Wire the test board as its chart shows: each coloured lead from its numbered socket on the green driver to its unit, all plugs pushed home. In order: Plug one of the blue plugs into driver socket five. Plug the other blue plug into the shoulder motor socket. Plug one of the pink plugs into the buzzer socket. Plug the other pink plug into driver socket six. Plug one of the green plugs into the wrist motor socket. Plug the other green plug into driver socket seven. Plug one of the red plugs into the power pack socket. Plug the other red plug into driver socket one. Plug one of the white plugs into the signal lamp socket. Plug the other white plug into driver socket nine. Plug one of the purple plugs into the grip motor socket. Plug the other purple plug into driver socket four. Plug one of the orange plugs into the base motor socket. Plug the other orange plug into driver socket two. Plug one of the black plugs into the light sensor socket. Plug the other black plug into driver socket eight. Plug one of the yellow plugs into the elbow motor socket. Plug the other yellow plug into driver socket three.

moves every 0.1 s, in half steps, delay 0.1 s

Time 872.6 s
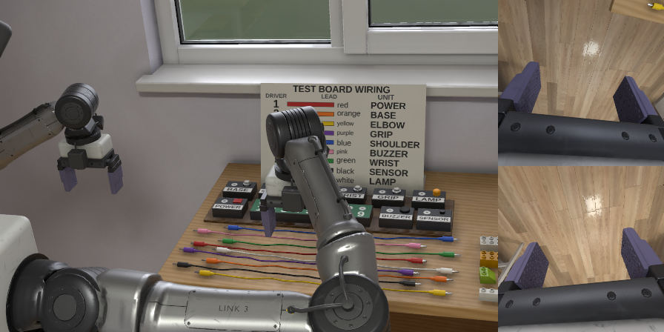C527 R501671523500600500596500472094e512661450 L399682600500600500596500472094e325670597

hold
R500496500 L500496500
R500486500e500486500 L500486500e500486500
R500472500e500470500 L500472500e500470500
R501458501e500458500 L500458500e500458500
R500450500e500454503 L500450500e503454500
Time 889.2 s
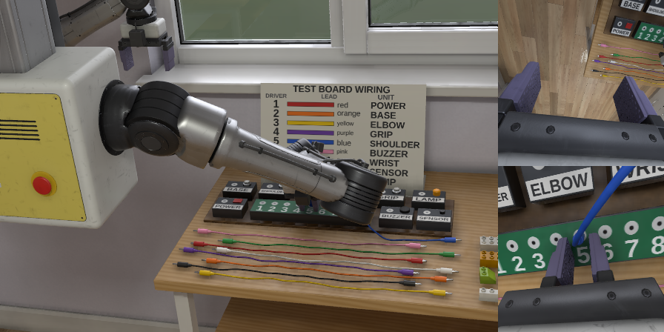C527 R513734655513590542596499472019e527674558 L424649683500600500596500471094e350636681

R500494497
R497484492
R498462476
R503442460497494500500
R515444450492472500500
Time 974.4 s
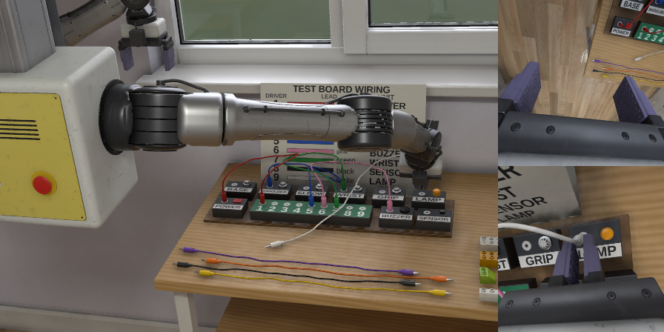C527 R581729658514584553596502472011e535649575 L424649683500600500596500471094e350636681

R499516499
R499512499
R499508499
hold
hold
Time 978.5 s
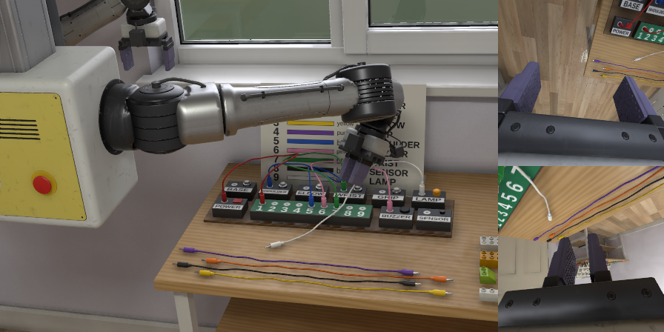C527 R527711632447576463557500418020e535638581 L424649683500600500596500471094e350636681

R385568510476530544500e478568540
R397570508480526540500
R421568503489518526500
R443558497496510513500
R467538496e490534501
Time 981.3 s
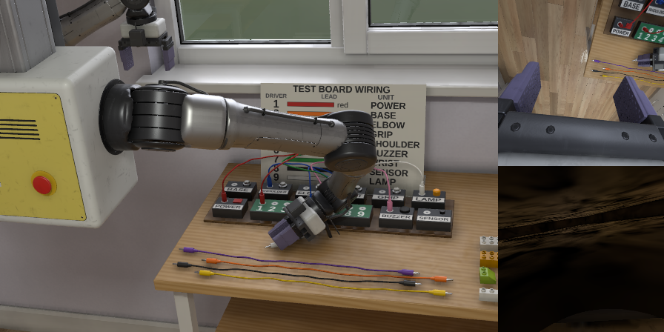C527 R489741627416547472531500405013e529660583 L425649683500600500596500471094e350636681

hold
hold
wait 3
R499494501
R501482501501498499500
R511454500504492487500
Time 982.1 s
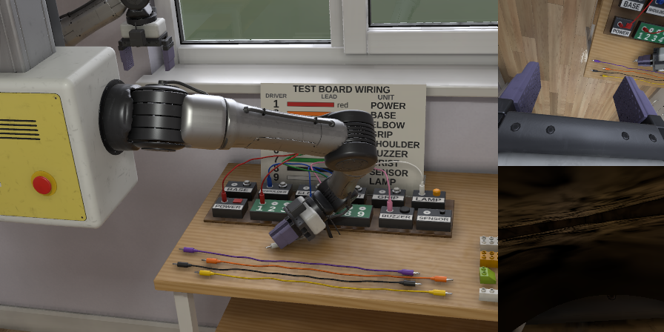C527 R489739627417548472532500405011e530659583 L424649683500600500596500471094e350636681

R523432500508484475500
R540426500517474460500e528420477
R549436498524464450500e524420473
R559450497531460446500e518434470
R565464497534460446500e515446459
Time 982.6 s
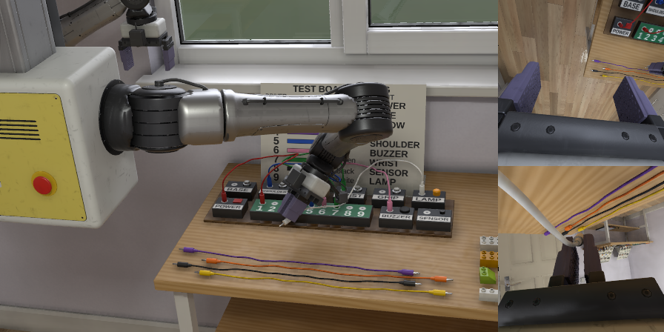C527 R500723627449579467555501417011e536641575 L425649684500600500596500471094e350636681

R569476495539462449500e513460453
R571486494542462452500
R572496495548462455500
R574504497551460457500
R572514501554460463500
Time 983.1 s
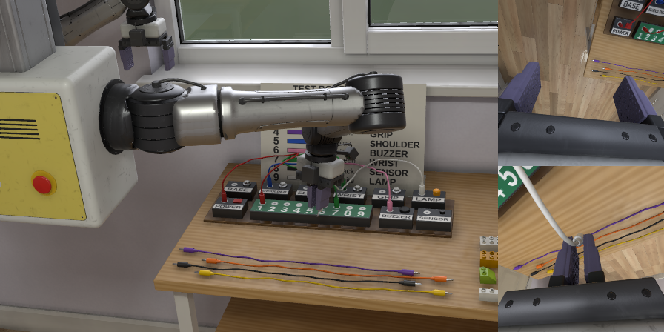C527 R519720626497600497582501442011e539634558 L425649683500600500596500471094e350636681

R571522505555462467500
R571532514556462471500
R569538527555464476500
R560536553537476486500
R548528576516490496500
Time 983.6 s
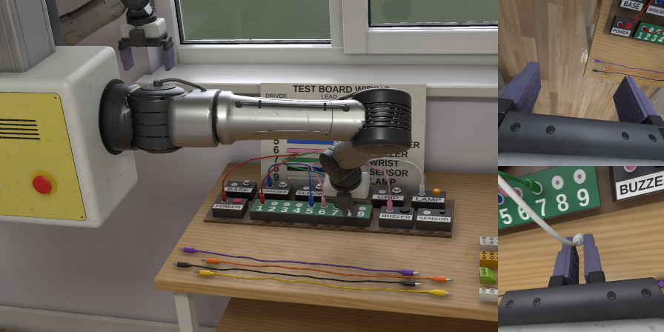C527 R537728633513589544596501471011e539636549 L424649683500600500596500471094e350636681

R533514578504498499500e502508572
R520506556e500500557
R511504531
R506504514
R501506507
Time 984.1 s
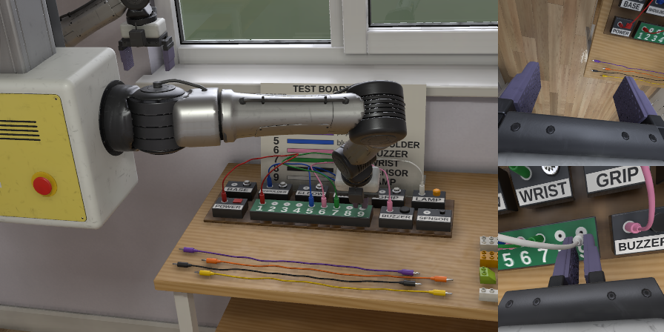C527 R542730646513588546596501472011e539637562 L425649683500600500596500471094e350636681

R500508503
R500510500
R501510499
hold
R499504499
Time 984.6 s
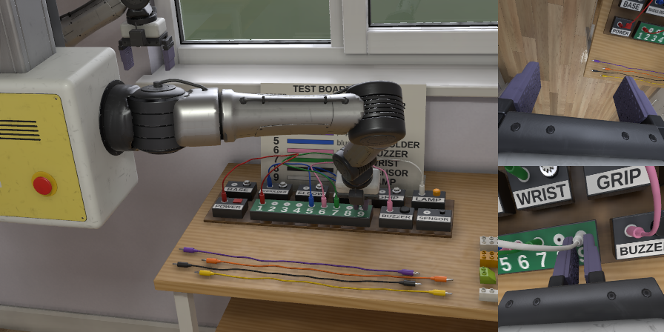C527 R543732646513588546596501472011e539638563 L425649683500600500596500471094e350636681

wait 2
R499508499
R499514496496500501500
R499518496493500501500
R497518494492500503500
R497520492
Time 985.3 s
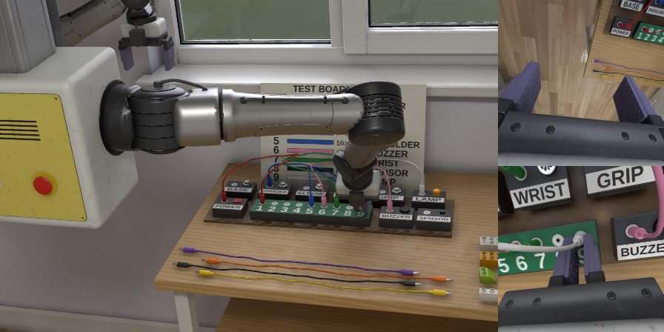C527 R543733646512589544596501472011e538639564 L425649684500600500596500471094e350636681

R497520492
R497516492
hold
hold
R499508496494502500514
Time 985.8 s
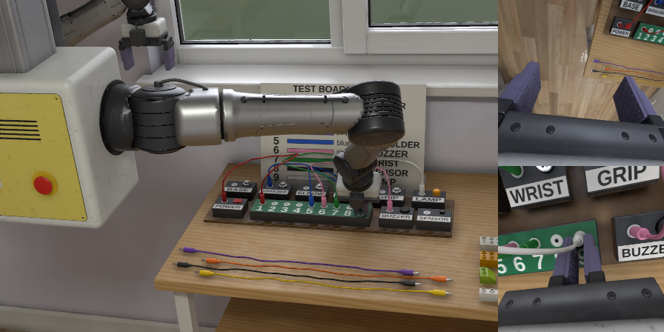C527 R543734646512589544596501472011e538639564 L425649684500600500596500471094e350636681

R499502499494502500508
hold
hold
R500498500
hold
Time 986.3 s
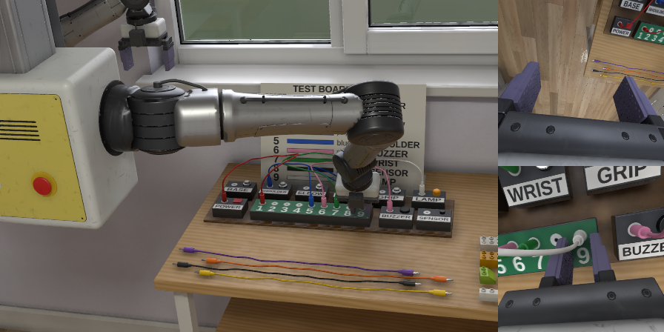C527 R542734646512590542596500471019e538639565 L424649683500600500596500471094e350636681

R500494497
R497484492500498500500
R493462476500496500500
R490444459499492501500
R490448453490474501500
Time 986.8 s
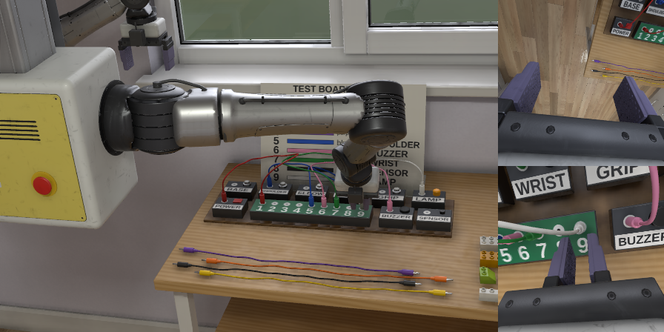C527 R541727641511590542597500475019e539636557 L425649684500600500596500471094e350636681

R491464458482454504500
R491474460475442503500
R491478455470438499500
R491482449467438496500
R491486446465438493500
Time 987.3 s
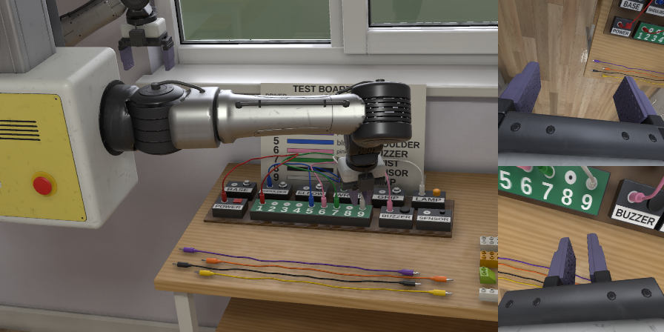C527 R539719628495598520597500524019e539632549 L425649683500600500596500471094e350636681

R493490448463440486500e501492504
R494494446462444479500
R497498443459448473500
R498502442460450469500
R498506445462452462500
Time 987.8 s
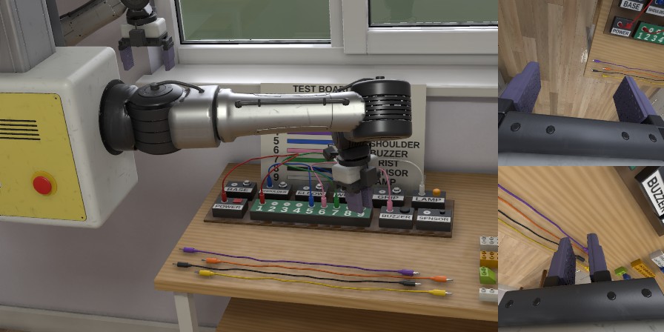C527 R538718613514598486572500569019e539631549 L425649683500600500596500471094e350636681

R501510445463456458500e499516513
R504518448464460453500
R508524449466462449500
R511528458470466445500e499534535
R514534463474470444500e495546548
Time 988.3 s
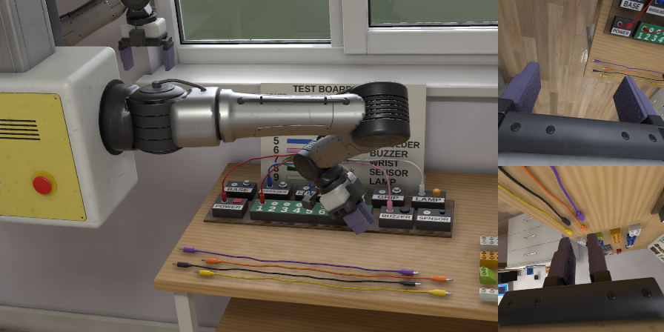C527 R540723600562573472541500591019e539637556 L425649683500600500596500471094e350636681

R517542469480476449500e492550548
R523546477486482458500e490550541
R518538484491490475500e490540530
R510524493496496490500e496520510
R507510499e499506501
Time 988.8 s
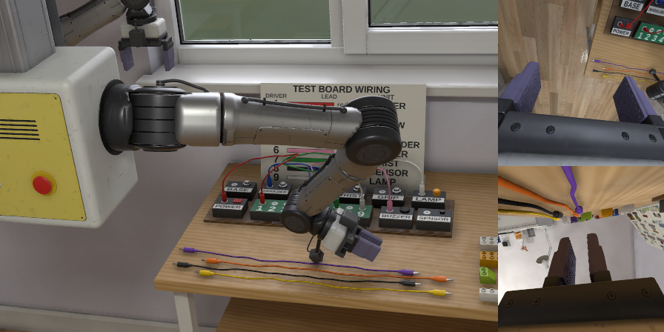C527 R544732594585547475528500596019e537648564 L424649683500600500596500471094e350636681

hold
R500500500
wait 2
R506500500
R514502497
R538506487500504497500
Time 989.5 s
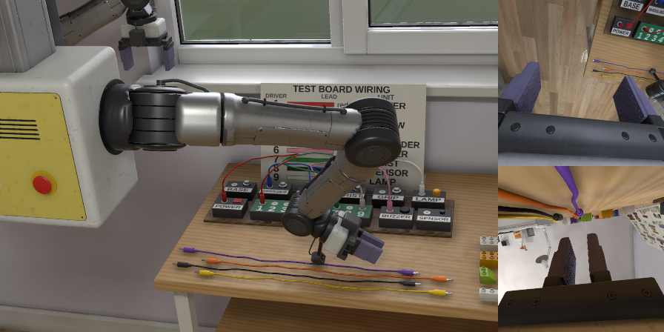C527 R545733594585547475528500596019e537648564 L424649683500600500596500471094e350636681

R565514480499508496500
R566522478499506496500
R548530486e497516494
R521528493499502499500e496518499
R506518497e496516504
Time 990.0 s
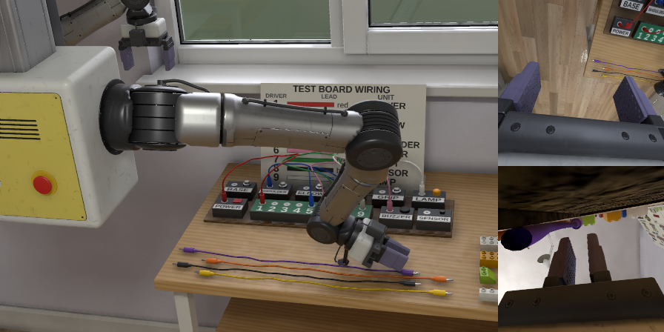C527 R559739590585544471532500595019e537650562 L425649683500600500596500471094e350636681

R503508500e499504504
hold
hold
R497502500
hold
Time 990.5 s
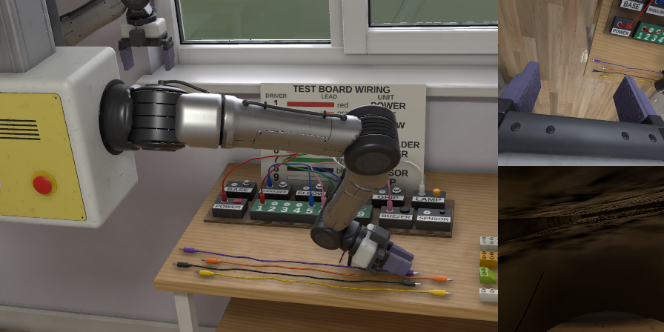C527 R559740590585544470533500594019e536651563 L425649683500600500596500471094e350636681

hold
hold
R500500500
hold
R500500500501500501481
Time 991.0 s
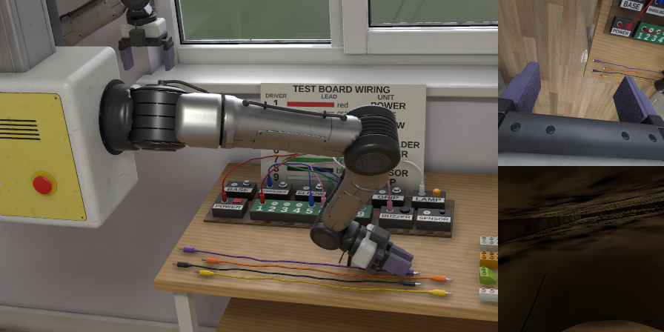C527 R559740590585544470533500595019e536651563 L425649683500600500596500471094e350636681

hold
hold
hold
hold
hold
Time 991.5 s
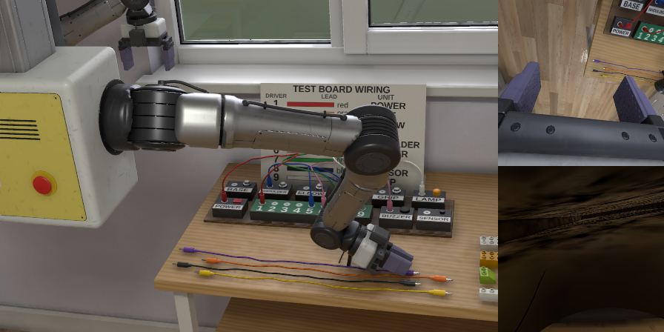C527 R559740590585544471533500595011e536651562 L425649683500600500596500471094e350636681

hold
hold
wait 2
R500494500
R499482501
R499456504501500504500
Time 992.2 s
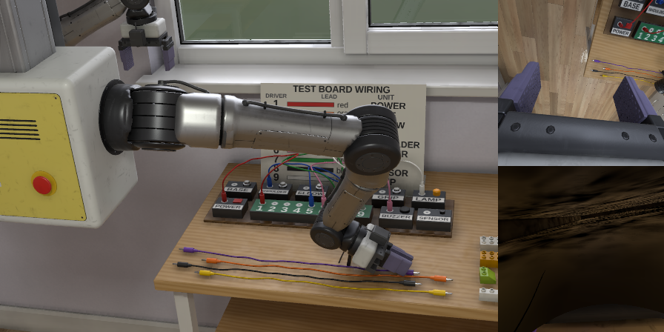C527 R559739590585544471533500595011e537650561 L424649683500600500596500471094e350636681

R497430508504504513500
R497410517513514530500
R494400528521522547500
R489402540527526555500
R483410551530530555500
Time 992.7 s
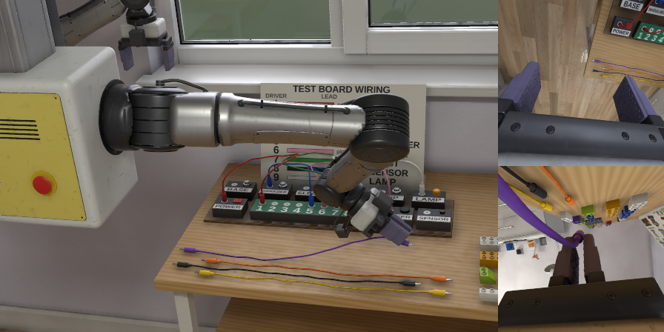C527 R558718595566568469543499590011e538635544 L425649683500600500596500471094e350636681

R479426567531534554500
R479444581534538551500
R485462592537542545500
R491474598540544539500
R498484599541546535500
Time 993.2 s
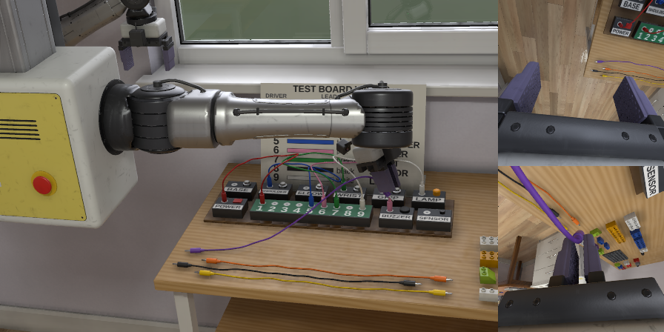C527 R553702615518597481572500570011e539632547 L425649683500600500596500471094e350636681

R506490599541550530500e504496541
R513494598540554522500
R515496599541556515500
R515504596540558511500
R515510596538560507500
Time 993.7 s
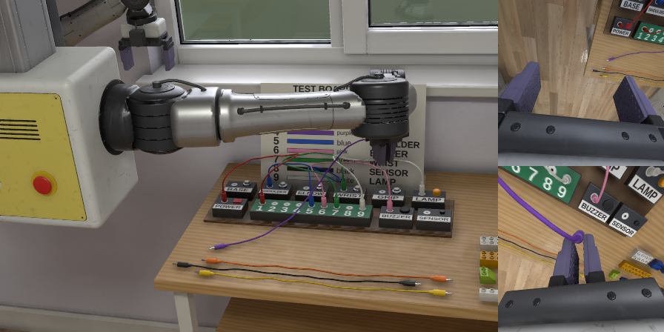C527 R555699642495598517596500528011e539633558 L425649683500600500596500471094e350636681

R515520593534562503500
R512536588530562498500
R506570562521550496500
R500600531514536497500e492532545
R499604510507520499500
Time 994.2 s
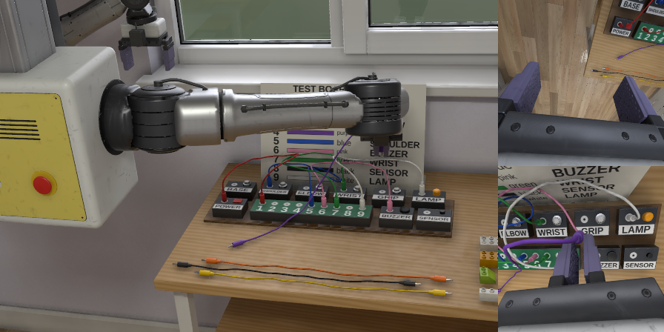C527 R557711663509591541597501477011e538640570 L425649684500600500596500471094e350636681

R500588500503506497500
R500566497
R500546497
R500530500
R501522499
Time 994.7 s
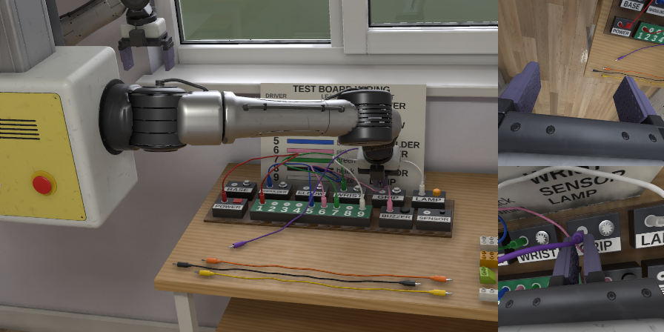C527 R557729664512589543596501472011e535647575 L425649683500600500596500471094e350636681

R500516497
R499512499
R499508499
hold
hold
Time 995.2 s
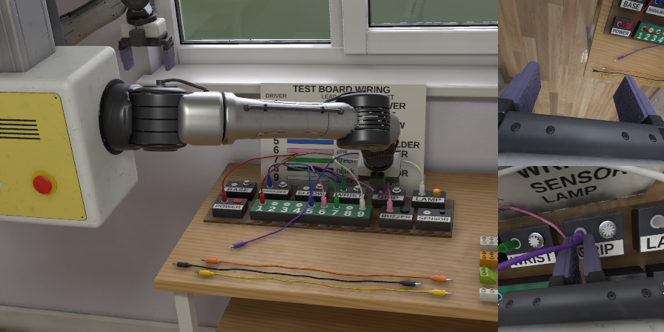C527 R557732663512589543596501472011e535648576 L425649683500600500596500471094e350636681

R497508497494500503500
R497514497487500504500
R496516496483500506500
R496514493480500506500
R494516492480498506500
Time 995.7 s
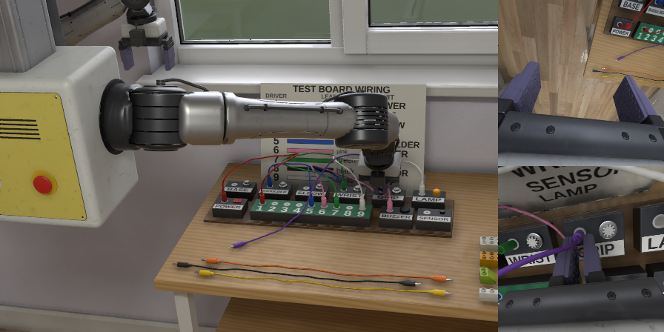C527 R557733664510593536596501471011e534648579 L425649684500600500596500471094e350636681

R494518492482498504500
R494518492487500504500
R496516493
R494518492
hold
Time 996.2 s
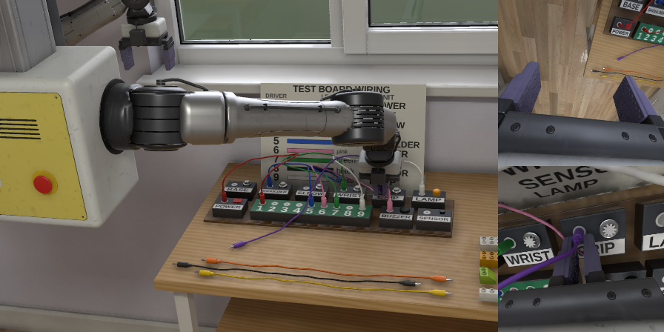C527 R557734663507596529596501472011e533649582 L425649684500600500596500471094e350636681

hold
R497510494494500500514
R499502499494500500508
R499500499
hold
hold
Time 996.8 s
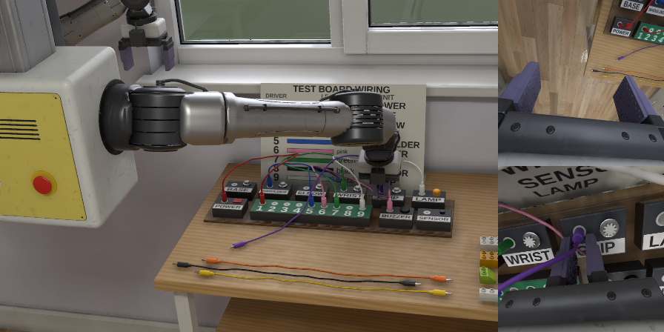C527 R557734663507596527596500472019e533649583 L424649683500600500596500471094e350636681

hold
R500494497
R499482496
R499456490e513470479
R497430486499500501500e517456469
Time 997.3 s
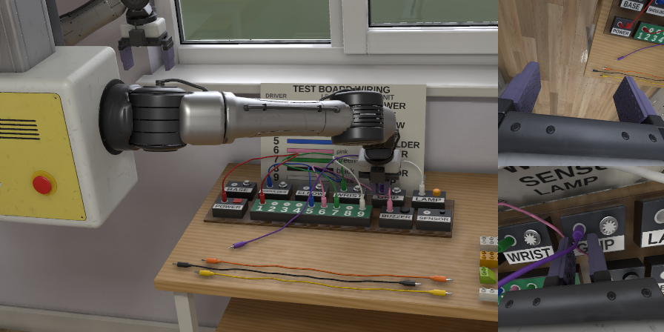C527 R557731662507596526596500472019e534646580 L424649683500600500596500471094e350636681

R496404479489508506500
R491386475477516509500
R487380462468522513500
R481390445459528519500
R461430420455530523500
